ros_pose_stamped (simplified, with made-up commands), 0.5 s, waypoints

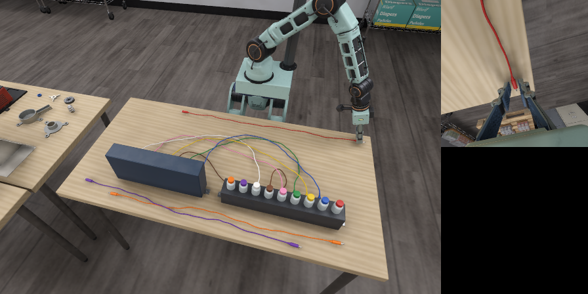R 207 516 32, 0 31 -95, -100 1 0, 22. Base. Camera 1171 133 936, -63 -19 -75, -26 96 -3
pose: {position: {x: 0.2074, y: 0.5155, z: 0.0316}, orientation: {x: -0.695, y: 0.702, z: 0.112, w: 0.111}}
gripper: {position: 0.0219}
base: {forward: 0.0000, left: 0.0000, turn_left: 0.000}

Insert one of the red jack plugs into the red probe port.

pose: {position: {x: 0.2071, y: 0.5159, z: 0.0214}, orientation: {x: -0.694, y: 0.702, z: 0.112, w: 0.112}}
base: {forward: -0.0001, left: -0.0001, turn_left: 0.000}
